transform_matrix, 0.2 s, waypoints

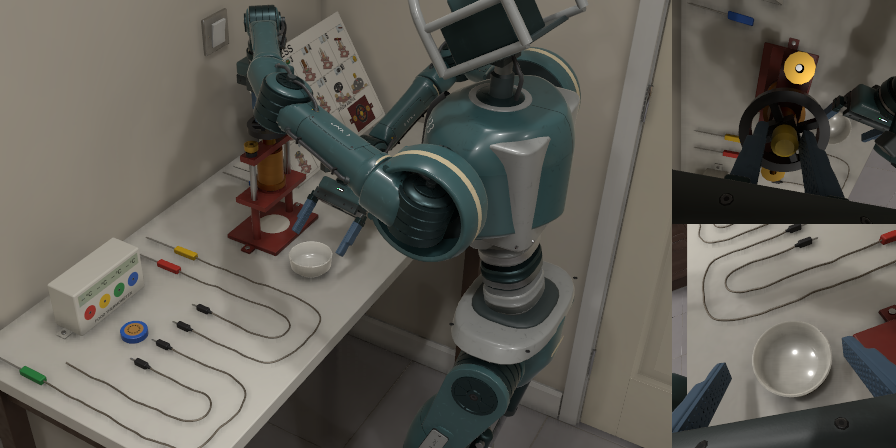R 386 -3 917, 13 75 -65, 99 -16 1, 110. L 544 -60 1126, 0 0 -100, -100 0 0, 32. Base. Camera -448 1280 2021, 43 -70 -57, -85 -52 0
right matrix: 0.096 0.987 0.126 0.386 0.643 -0.159 0.749 -0.003 0.760 0.009 -0.650 0.917; gripper: 0.110
left matrix: -0.002 -1.000 -0.001 0.544 -1.000 0.002 -0.005 -0.060 0.005 0.001 -1.000 1.126; gripper: 0.032
base: 0.000 0.000 0.000

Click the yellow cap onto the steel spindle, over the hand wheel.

right matrix: 0.093 0.987 0.130 0.386 0.646 -0.159 0.746 -0.003 0.757 0.015 -0.653 0.917
left matrix: -0.009 -1.000 0.003 0.544 -1.000 0.009 -0.001 -0.060 0.001 -0.003 -1.000 1.125; gripper: 0.033
base: 0.000 0.001 0.000
